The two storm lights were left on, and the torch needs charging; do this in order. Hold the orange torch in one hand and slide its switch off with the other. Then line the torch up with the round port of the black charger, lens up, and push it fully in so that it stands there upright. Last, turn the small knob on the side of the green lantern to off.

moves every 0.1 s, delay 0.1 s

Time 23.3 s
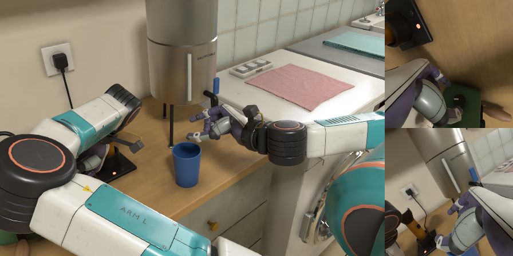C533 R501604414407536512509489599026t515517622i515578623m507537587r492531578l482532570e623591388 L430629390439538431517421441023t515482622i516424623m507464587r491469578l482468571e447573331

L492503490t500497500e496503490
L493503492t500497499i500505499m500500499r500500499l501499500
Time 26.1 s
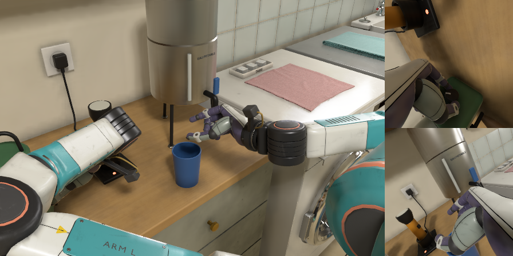C533 R501604414407536512509489599026t515517622i515578623m507537587r492531578l482532570e624591388 L426630385431553451526456414007t515473621i516435623m507467580r492470572l483469564e443574311

L501499498517501507500
L500499498517500506500t502495499i500505499m500500497r500500497l501500499
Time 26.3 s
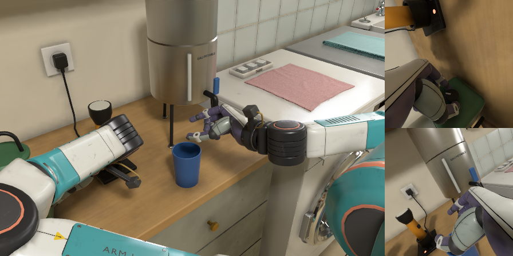C533 R501604414407536512509489599026t515517622i515578623m507537587r492531578l482532570e624591388 L426630385428555459527468409007t515474621i516436623m507467578r492471570l483469562e444573307

L500499498516500506500r499500497
L501500498516500506500
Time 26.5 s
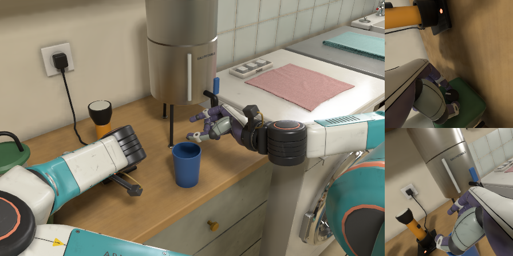C533 R501603414407536512509489599026t515517622i515578623m507537587r492531578l482532570e624591388 L426630385425557466529481406007t515474621i515436622m507467577r492471569l483469561e445572304

L501500498516500506500m500500499
L501500497516500506500t502494499r500500498
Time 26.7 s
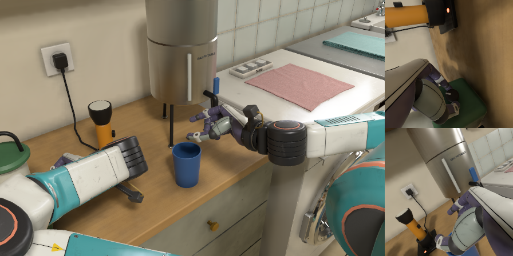C533 R501604414407536513509489599026t515517622i515578623m507537587r492531578l482532570e624591388 L426630385423557473529494404008t515474621i515436622m507467576r492471569l483469561e445572301

L501500498516500506500t502493499i501507499m500500498r500500497l501500499
L501500498517500506500t502492498i501509498m500500497r500500496l501500498
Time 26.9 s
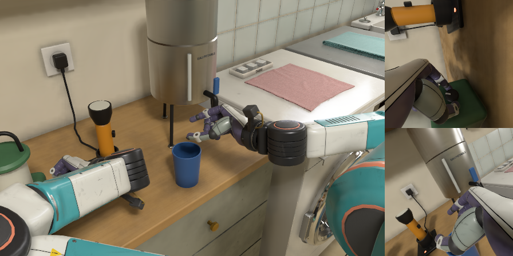C533 R501604414407536513509489599026t515517622i515578623m507537587r492531578l482532570e624591388 L427630385420556480529507405007t515473621i515435622m507467576r492471568l483469561e445572299

L500501498517500506500t502491498i501510498m500500496l501500498
L500501498516500506500t503489497i502512497r500500496l501500498
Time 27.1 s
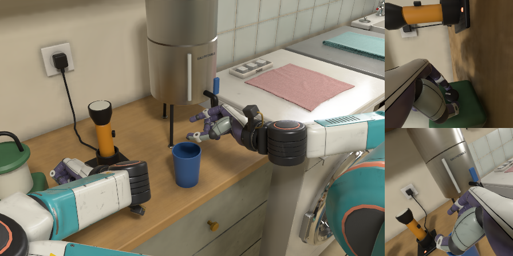C533 R501603414407536513509489599026t515517622i515578623m507537587r492531578l482532570e624591388 L427630385417555487528521406007t515473621i515436622m507467574r492471567l483469559e445573298

L501501498514500506500t503488497i502513497m500501497
L501501499512499505500
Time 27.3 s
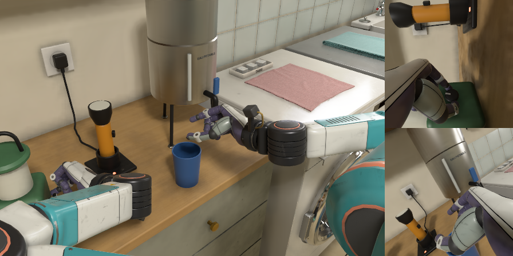C533 R501603414407536513509489599026t515517622i515578623m507537587r492531578l482532570e624591388 L427630385415552494527533410007t515473621i515436622m507467572r492471565l483469558e444575298

L500501499510499504500
L500501499507500503500t503489497
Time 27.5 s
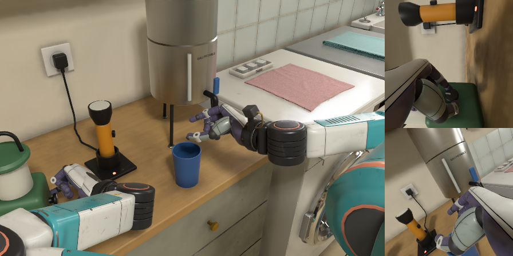C533 R501603414407536513509489599026t515517622i515578623m507537587r492531578l482532570e623591388 L427630385413550498526542413006t515473621i515436622m507468571r492471564l483469557e444576298

L500501499504500502500
L500501500
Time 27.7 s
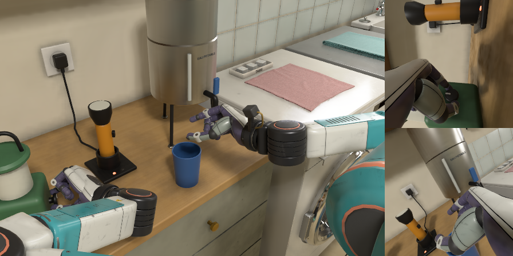C533 R501603414407536513509489599026t515517622i515578623m507537587r492531578l482532570e623591388 L427630385412548500525547415006t515472621i515436622m507468570r492471564l483469557e443576299

hold
hold
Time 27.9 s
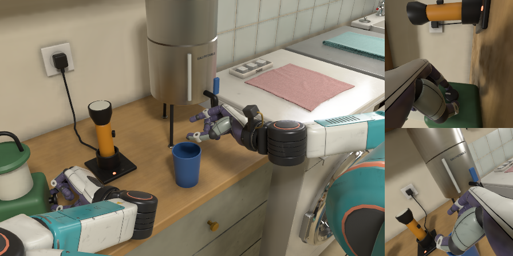C533 R501603414407536513509489599026t515517622i515578623m507537587r492531578l482532570e623591388 L427630385412548501525548416006t515472621i515436622m507468570r492471564l483469557e443577299

Lt502494499i501507499
Lt499500500i500499500r500500501l501500500
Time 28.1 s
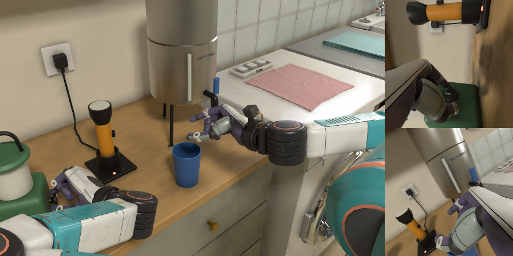C533 R501603414407536513509489599026t515517622i515578623m507537587r492531578l482532570e623591388 L427630385412548501525548416006t515472621i515436622m507468570r492471564l483469557e443577299

Lt500501500r500500501l501500500
Lt500501500r500500499l500500501
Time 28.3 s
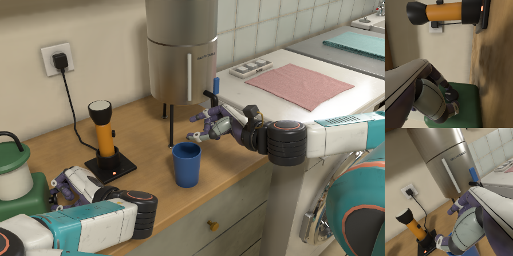C533 R501603414407536513509489599026t515517622i515578623m507537587r492531578l482532570e623591388 L427630385412548501525547416007t514473622i515435623m507468570r492471565l483469557e443577299

Lt501501500i500499500r500500499l499500500
Lt501501500l499500500
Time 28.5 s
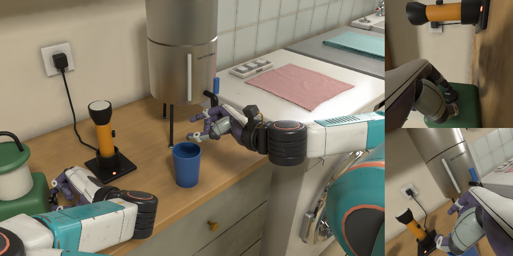C533 R501604414407536513509489599026t515517622i515578623m507537587r492531578l482532570e623591388 L427630385412548500525547416008t514474622i515434623m507468570r493471565l483469557e443577299

Lt501505500i500495500m500500501r500500501l500500501
Lt501509500i500489500m500500503r499500503l500499504
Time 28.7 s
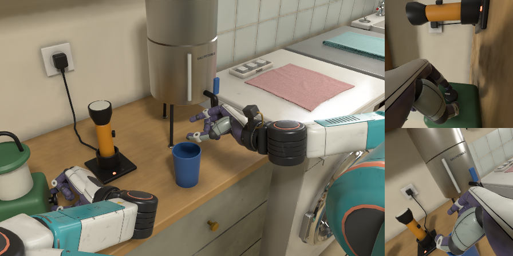C533 R501604414407536513509489599026t515517622i515578623m507537587r492531578l482532570e623591388 L427631385412548500525547415009t515475622i515433623m507468570r493471565l482469557e443577299

Lt500509500i500490500m500498511r499499510l500499508
Lt500505500i500494500m500499508l501500508
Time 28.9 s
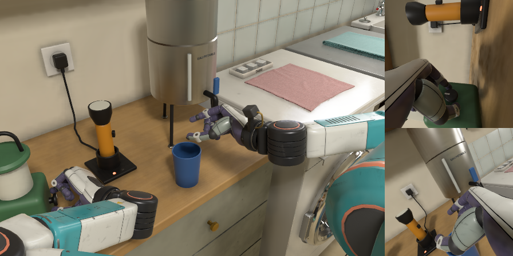C533 R501604414407536513509489599026t515517622i515578623m507537587r492531578l482532570e623591388 L427631385412548500525547415017t515480622i515427623m507468572r492471567l482469559e443577299

Ll500499508
Lm499499505r500498504l500499504
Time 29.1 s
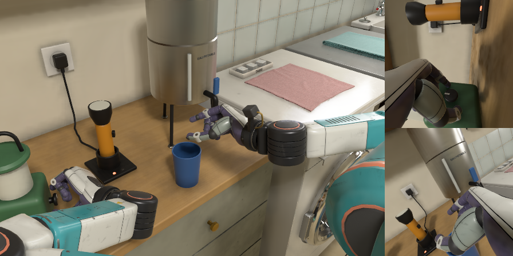C533 R501603414407536513509489599026t515517622i515578623m507537587r492531578l482532570e623591388 L427631385412548500525547415023t515483622i515423623m507467579r492470574l482469565e443577299

Lm499499505r500499503l500499504
hold
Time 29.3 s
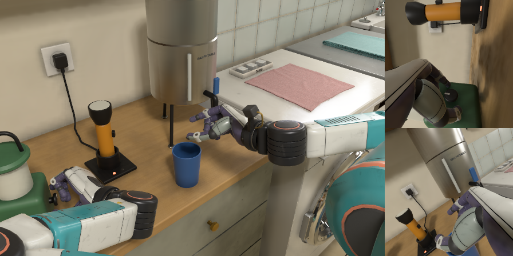C533 R501603414407536513509489599026t515517622i515578623m507537587r492531578l482532570e623591388 L427631385412548500525547415023t515483622i515423623m507467581r492469576l482468567e443577299

Lm500499503
Lm500499502l500499502
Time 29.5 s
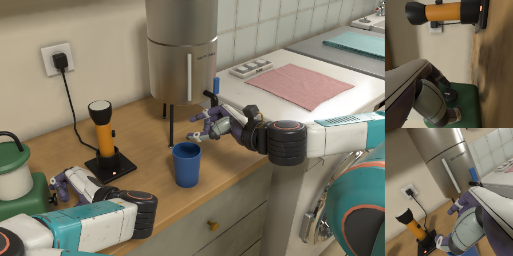C533 R501603414407536513509489599026t515517622i515578623m507537587r492531578l482532570e623591388 L427631385412548500525547415023t515483622i515423623m506466584r492469577l482468569e443577299

L504499501m500499502
L512498503m500499502
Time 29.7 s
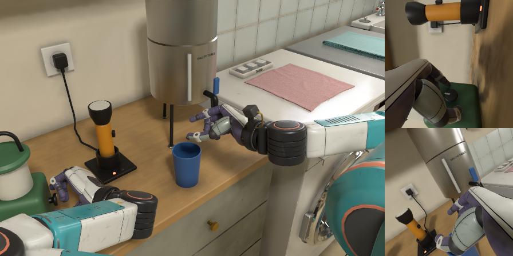C533 R501603414407536513509489599026t515517622i515578623m507537587r492531578l482532570e623591388 L427630385412548500525547416024t515483622i515423623m506465585r492469578l482468570e443577299

L517494508t500499501m500498502l500500501
L518486515
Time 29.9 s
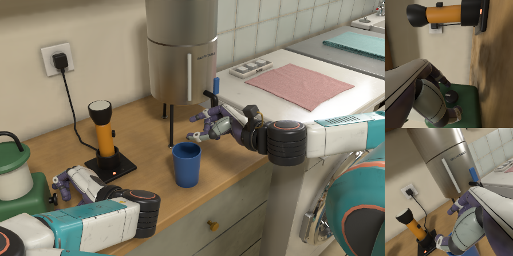C533 R501603414407536513509489599026t515517622i515578623m507537587r492531578l482532570e623591388 L430630386412548500525547415024t515483622i515423623m506465586r492469578l482467570e442579302

L517480520t500499500
L515477521
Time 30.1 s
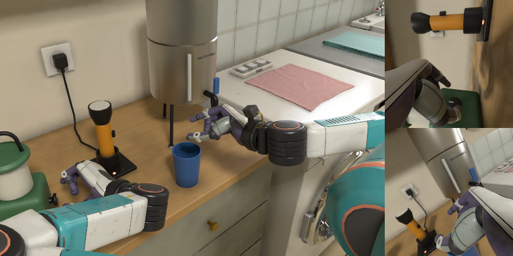C533 R501603414407536513509489599026t515517622i515578623m507537587r492531578l482532570e623591388 L434626390412548500525547415024t515482622i515423623m506464587r492469578l482468570e440583305

L512479519
L509484514
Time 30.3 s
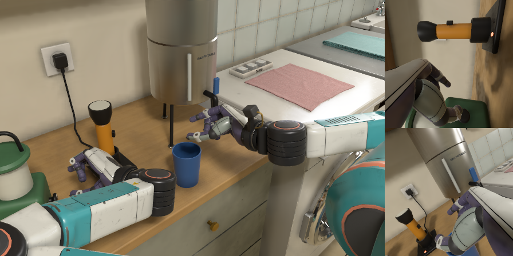C533 R501604414407536513509489599026t515517622i515578623m507537587r492531578l482532570e623591388 L437621395412548500526547415024t515482622i515423623m506463587r492469578l482468570e439588309

L505490509500500500500
hold
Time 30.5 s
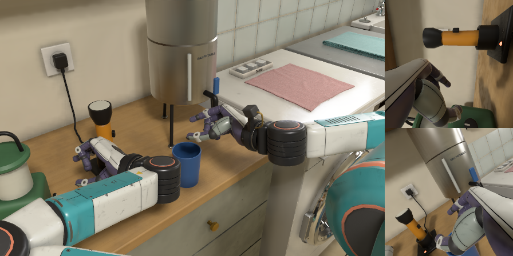C533 R501604414407536513509489599026t515517622i515578623m507537587r492531578l482532570e623591388 L439619397412548500526547415024t515482622i515423623m506463587r492469578l482468570e438590311

hold
hold
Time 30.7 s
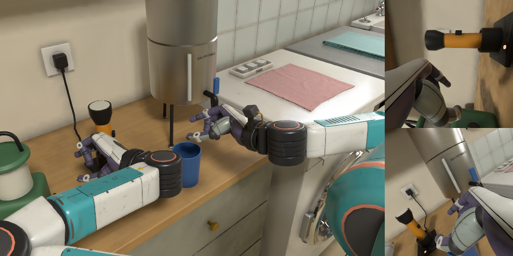C533 R501604414407536513509489599026t515517622i515578623m507537587r492531578l482532570e623591388 L439618398412548500526547415024t515482622i515423623m506463587r492469578l482468570e438590311

hold
hold
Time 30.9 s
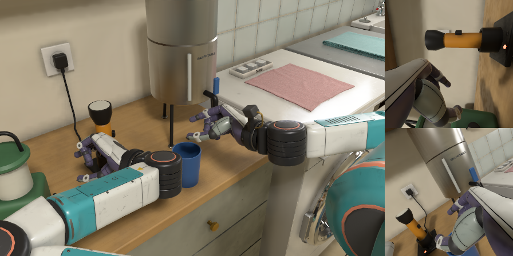C533 R501603414407536513509489599026t515517622i515578623m507537587r492531578l482532570e623591388 L439618398412548500526547415024t515482622i515423623m506463587r492469578l482468570e438590311

hold
hold
